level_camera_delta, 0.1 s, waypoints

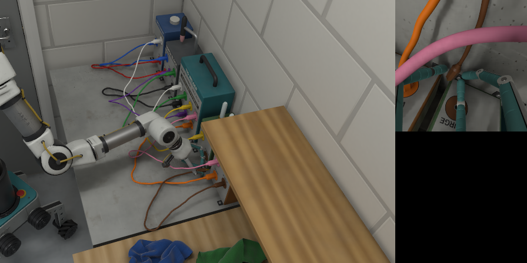R 186 1358 1004, 55 82 15, -26 0 97, 22, tips 0 -35 199, 7 4 199, -8 4 199. Base. Camera 1372, 10 75 65, 99 -13 0

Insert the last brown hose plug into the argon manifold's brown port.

R500502500500500500501t500501500i501500500m501499500 B500500500
